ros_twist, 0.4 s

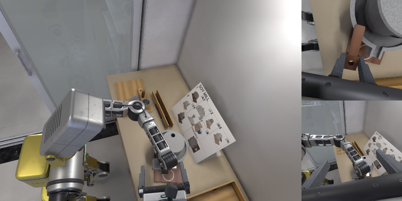R 382 -150 568, 16 89 -42, 97 -7 21, 110. L 461 -38 159, 1 16 -99, 99 -13 -1, 29. Base. Camera 259 -297 1162, 17 55 -81, 98 -14 11

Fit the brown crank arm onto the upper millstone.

right_twist: {linear: {x: 0.000, y: 0.000, z: 0.000}, angular: {x: 0.00, y: 0.00, z: 0.00}}
right_gripper: {position: 0.110}
left_twist: {linear: {x: 0.141, y: -0.058, z: 0.019}, angular: {x: 0.07, y: -0.02, z: -0.07}}
left_gripper: {position: 0.000}
cmd_vel: {linear: {x: 0.000, y: 0.000}, angular: {z: 0.000}}
